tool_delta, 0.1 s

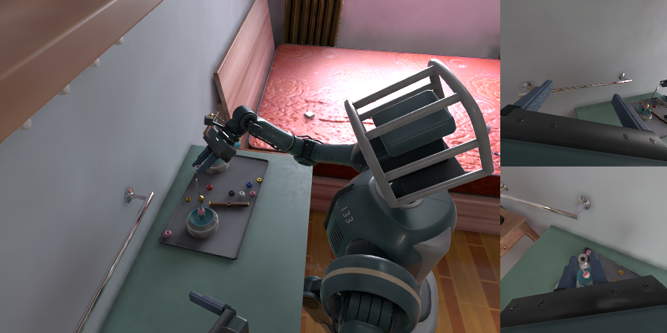R -161 729 792, -69 61 -39, -49 0 87, 23. L -134 611 262, -86 14 49, 51 16 85, 110. Base. Camera 1769, 0 68 74, 100 0 0

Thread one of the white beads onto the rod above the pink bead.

R511482509500500500478 L500500500 B500500500
